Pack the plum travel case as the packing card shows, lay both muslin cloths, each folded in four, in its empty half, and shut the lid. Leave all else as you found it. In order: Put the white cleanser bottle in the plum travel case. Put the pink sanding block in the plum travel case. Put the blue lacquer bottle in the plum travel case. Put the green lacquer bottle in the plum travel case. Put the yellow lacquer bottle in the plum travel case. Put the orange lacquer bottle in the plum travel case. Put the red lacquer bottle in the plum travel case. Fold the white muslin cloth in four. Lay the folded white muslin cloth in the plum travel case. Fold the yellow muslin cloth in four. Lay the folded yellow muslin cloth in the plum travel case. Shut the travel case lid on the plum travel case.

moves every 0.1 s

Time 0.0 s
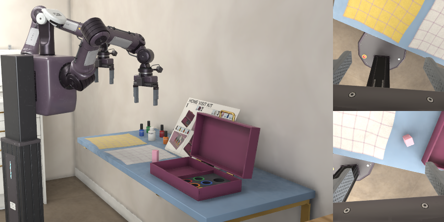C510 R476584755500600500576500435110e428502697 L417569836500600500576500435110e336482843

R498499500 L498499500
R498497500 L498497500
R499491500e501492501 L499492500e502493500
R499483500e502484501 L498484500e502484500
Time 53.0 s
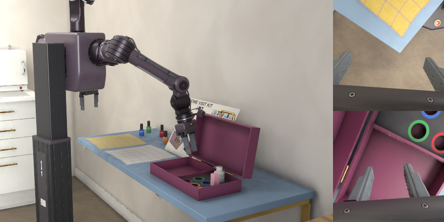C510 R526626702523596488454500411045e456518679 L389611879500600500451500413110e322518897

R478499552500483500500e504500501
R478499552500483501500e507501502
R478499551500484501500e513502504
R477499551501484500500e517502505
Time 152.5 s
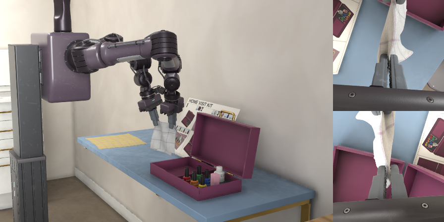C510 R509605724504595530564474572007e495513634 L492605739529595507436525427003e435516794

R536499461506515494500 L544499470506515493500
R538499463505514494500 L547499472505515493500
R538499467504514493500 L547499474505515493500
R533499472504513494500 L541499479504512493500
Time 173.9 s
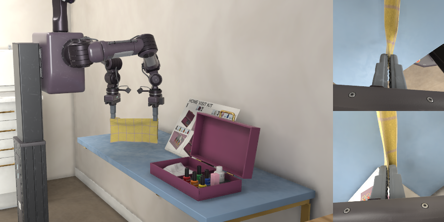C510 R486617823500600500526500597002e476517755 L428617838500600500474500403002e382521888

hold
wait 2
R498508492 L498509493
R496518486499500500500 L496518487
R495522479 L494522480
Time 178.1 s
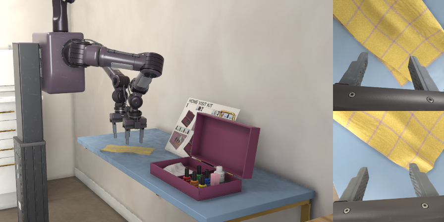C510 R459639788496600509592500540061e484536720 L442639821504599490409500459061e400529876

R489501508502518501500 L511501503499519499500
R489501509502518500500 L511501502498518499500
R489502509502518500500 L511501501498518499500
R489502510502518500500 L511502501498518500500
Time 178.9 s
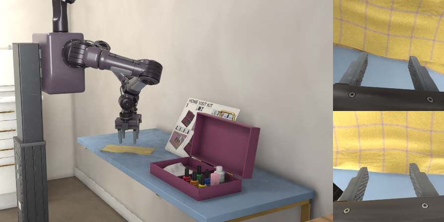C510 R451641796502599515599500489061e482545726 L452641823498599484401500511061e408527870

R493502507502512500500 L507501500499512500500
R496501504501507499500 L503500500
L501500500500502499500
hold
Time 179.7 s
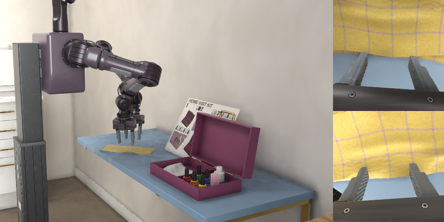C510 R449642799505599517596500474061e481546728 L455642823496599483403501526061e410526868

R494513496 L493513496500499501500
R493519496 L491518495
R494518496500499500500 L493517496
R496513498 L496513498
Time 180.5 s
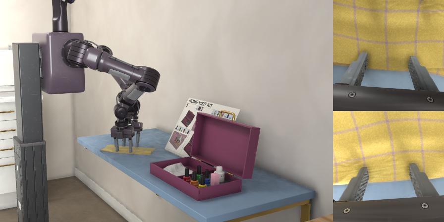C510 R446652797505599517597500475061e479552728 L452652821495598483403500525061e411533866

hold
R499500500500500500497 L499500500500500500497
hold
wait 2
L499500500500500500497
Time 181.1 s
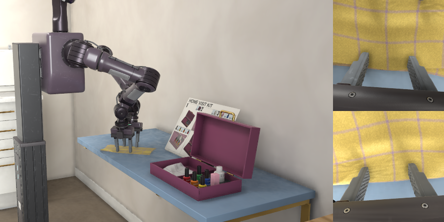C510 R446652797504599517597500474059e479552728 L453652821495598483403500525056e410533866

R499500500500500500497
L499500500500500500497
R500500499500500500497
L498500500500500500497
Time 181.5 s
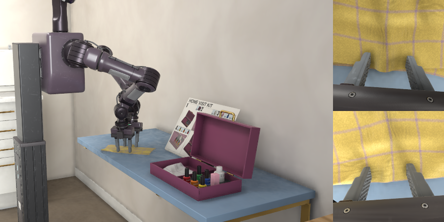C510 R447652797504599517597500474053e479552728 L453652821495598483403500525050e410533866

R499500500500500500497
L499500500500500500497
R499500500500500500497
L499500500500500500497
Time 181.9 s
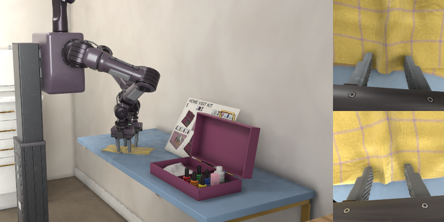C510 R446652797504599516597500474047e479552728 L453652821496598483403500525044e410533866

R499500500500500500497
L499500500500500500497
R499500499500500500497
L498500500500500500497
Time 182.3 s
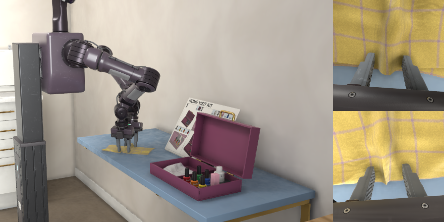C510 R446652797504599516597500474041e479552728 L453652821496598483403500525038e410533866

R499500500500500500497
L499500500500500500497
R499500500500500500497
L499500500500500500497
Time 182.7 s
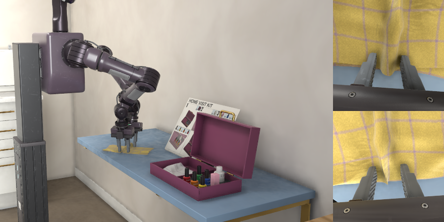C510 R446652797504599516597500474035e479552728 L453652821496598483403500525033e410533866

R500500500500500500497
L499500500500500500497
R499500499500500500497
L499500500500500500497
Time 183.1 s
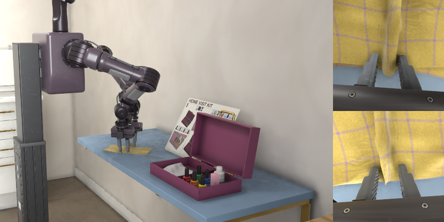C510 R446652797504599516597500474030e479552728 L453652821495598483403500525027e410533866

R499500500500500500497
L499500500500500500497
R500500500500500499497
L499500500500500500497
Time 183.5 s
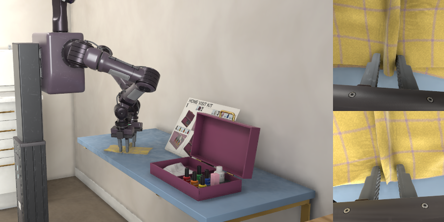C510 R446652798504599516597500474024e479552728 L452652821495598483403500525024e410533866

R499500499500500500497
L499500500500500500497
R499500500500500500497
L499500500501500500497
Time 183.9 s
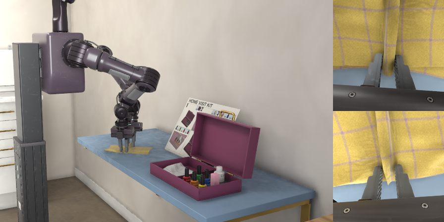C510 R446652798504599516597500474019e479552728 L452652821495598483403500525015e410533866

R499500499500500500497
L499500499500500500497
R500501499500500500497
L499500500500500500497
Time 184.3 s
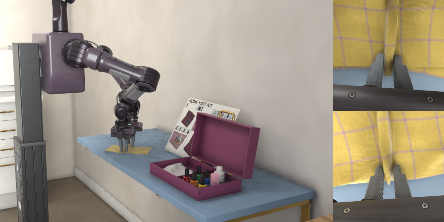C510 R446652797504599517597500475014e479552727 L452652821495598483403500525013e410533866

R500501500500500500497
L500500500500500500497
R499501499500500499497
hold
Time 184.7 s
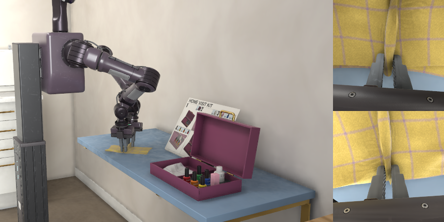C510 R446652798504598517597500475009e479552728 L452652821495598483403499525013e411533866

R500502499500500500497
L499500499
hold
R500501498
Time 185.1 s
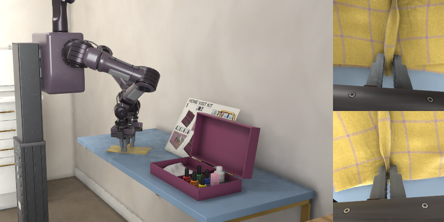C510 R446652798504598517597501475004e479552727 L452652821495598483403500525013e411533866

R500501498499500500497
hold
hold
R500499499 L499498500500500500493
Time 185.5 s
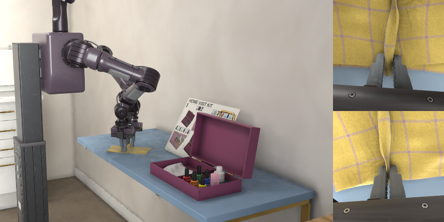C510 R446652798504599517597501475003e479552727 L452652821495598483403500525013e411533866

R500496499 L499496500500500500493
R499491500 L500491500500500500493
R499485500e503491501 L500485500
R499475499e505486500 L499475500500500499494
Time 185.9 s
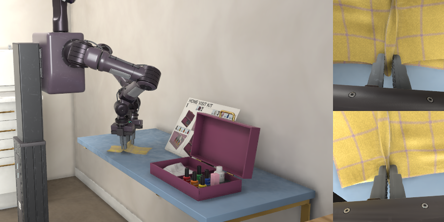C510 R447647797504599516597500475003e480550727 L453647821495598483403499525010e410531867

R499465499e506483498 L498466500500500499494
R499460500500499499500e506480500 L498460500500499500495
R500458499500497498500 L498457500500497499500
R502453499499495498500e506472502 L497452500499494498500e485472512
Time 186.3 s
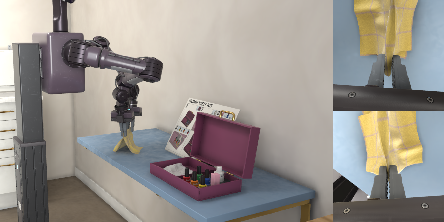C510 R447629797505598517597499478003e482542727 L452629821498598483402502522011e406521872

R502448499499492497500e506457506 L496449500499492497500e482471512
R503449500499490496500e504443509 L494449500499490496500
R504455499499489495500e499442508 L493454500499489496500
R504470499499486494500e497460504 L493470500500487495500
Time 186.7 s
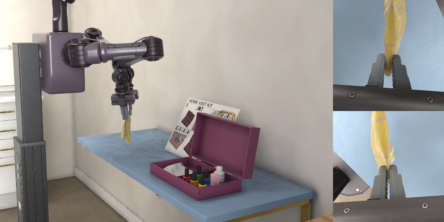C510 R449608797509598517599492493003e484519729 L450608821507598482401508506011e396509878

R505485499499484493500 L494485499500484494500
R507494500500483493500 L494494499500483493500
R507496501501483493500 L493496498501483493500
R507497501501483493500 L492498498501483493500
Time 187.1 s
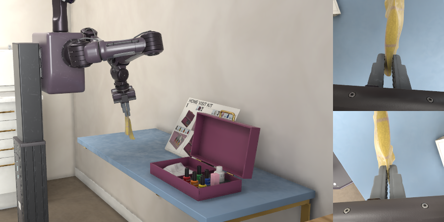C510 R452606798515597520596481519003e483514729 L447605821521597486404518481011e389509882

R506498501502483493500 L492498498502483493500
R505499501503483493500 L492498497503484493500
R506499501503483493500 L492499496503484493500
R507499502503483494500 L493500495503483494500e513497492
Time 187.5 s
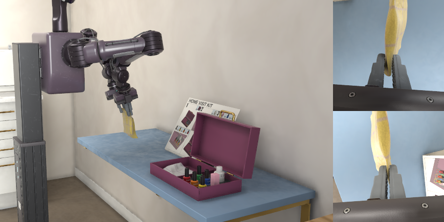C510 R455605799518594528586471542003e484513725 L444605820534594497414529458011e389510883

R506499503503483494500 L493500495503483494500
R505500503504483494500 L494499495504483494500
R505499503504484494500 L494499496504484495500
R504499502504486495500 L494499496504486496500
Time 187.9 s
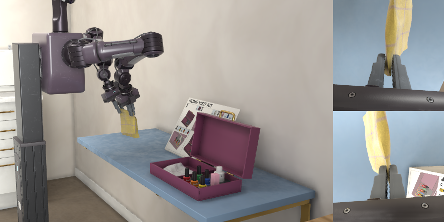C510 R458605800518591538570461560003e484515717 L442605818540591511430539440010e398509876

R502500502503488496500 L495500497504488496500e525491476
R501500501502493498500
L498499500
L497500501500499500500
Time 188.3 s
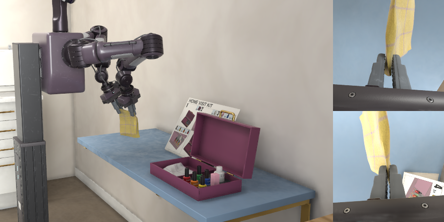C510 R459605800516589542564458564003e484516712 L441605818542589517436542436010e405506869

R498499501 L498500501
hold
hold
hold
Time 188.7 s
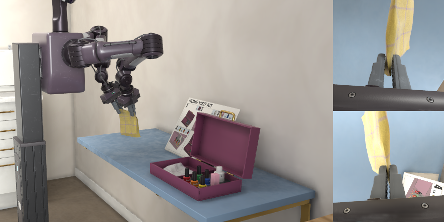C510 R458605801517589542564458564003e484516713 L441605818542589517436542436010e406506869

L498499500
L498499500
B500497498
B499489493
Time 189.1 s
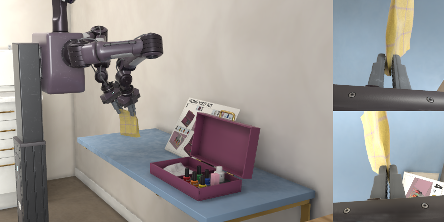C510 R459605800517589541564458564003e484516712 L441605817542589517436542436010e406506868

B497477487
B495466481
B494457475
B493450471
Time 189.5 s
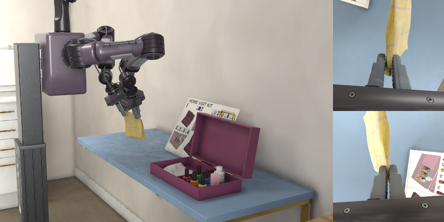C510 R467605779519589540568458560003e486516692 L451605797543589514432542440010e417506853

B492445468
B492443467
B492443467
B492446468
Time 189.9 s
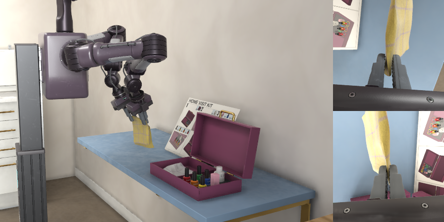C510 R477605744523589538574458553003e487516658 L463605764544589510426542447010e435506824

B492450470
B493457474
B495466480
B497476485
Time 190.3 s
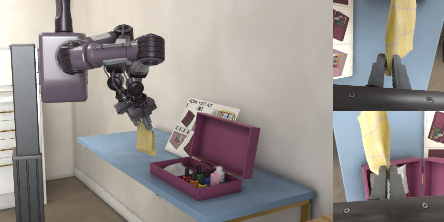C510 R482605718526589537578458547003e486516630 L469605739545589507423543453010e447506800

B499487492
hold
hold
hold
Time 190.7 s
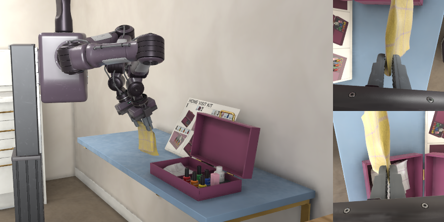C510 R483605718526590536578458547003e485516626 L470605738545589506422542453010e448506797

hold
hold
hold
hold
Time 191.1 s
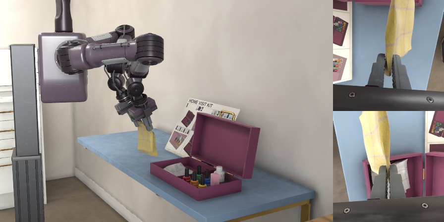C510 R483605717526589536578458546003e485516625 L470605737545589506422542454010e449506796

hold
hold
hold
hold
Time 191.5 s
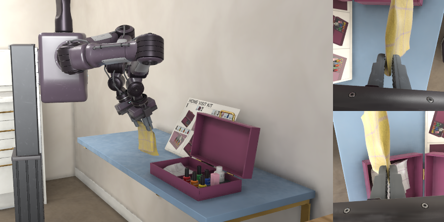C510 R483605717526589536578458546003e485516625 L470605738545589506422542454010e449506796

hold
hold
hold
R512499494 L512499494
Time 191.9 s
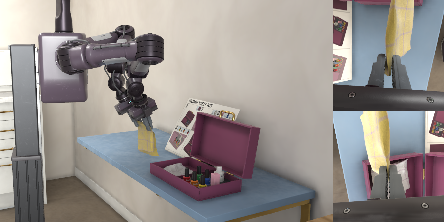C510 R483605717526589536578458547003e485516625 L471605737545589506422542454010e449506796

R527499487 L527499487
R539499481 L538500481
R546500477 L545500477500501500500
R548500477500501499500e488500479 L548499477e510504480
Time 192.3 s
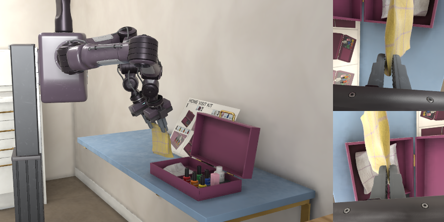C510 R502605708526589536578458546003e480517614 L489605729544589506422542454010e452508790

R548499478e491499486 L548499478e510503477
R548498480e494500491 L548499480e510505476
R548500483e499501498 L548500483e509508477
R547503492e507502510 L547502492e507509481
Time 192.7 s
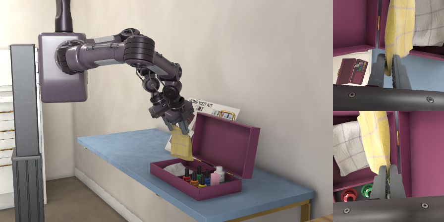C510 R523606700527589536578458546003e477517610 L511606720544590506422542454010e456510780

R543507503e512503520 L543507503500501499500e505510489
R533514510500501498500 L533515511e504514494
R521523512501501498500 L521524512501500498500e503517495
R511528508501500497500 L511528509501500497500e504520494
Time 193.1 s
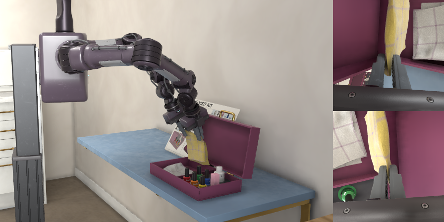C510 R537614704528589536578457545003e482519618 L524614724546589507422543455010e458516776

R503529503501500497500 L504529504501500497500e504519492
R492526496 L492526497
R482521491 L482521491500500500500
R477518489500500501500 L478519489
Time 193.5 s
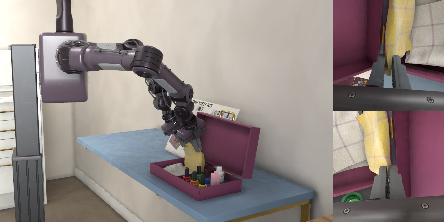C510 R534624702530588537577455545003e482525618 L522624722547588507423545455010e459523774

R477518489 L477519489
R478519488 L477519489499500501500
R478519489 L478519490
R478519489500500501500 L478519489e501511489
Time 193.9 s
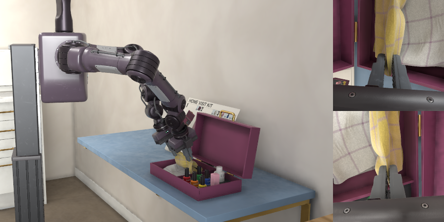C510 R524634696529588537578456545003e480529613 L511634717546588507422544455010e460529771

R478519488 L478518488500501501500
R478518488499500500500 L478518488
R478518489 L478518489
R480517490500500501500e493513493 L479518490499500500500
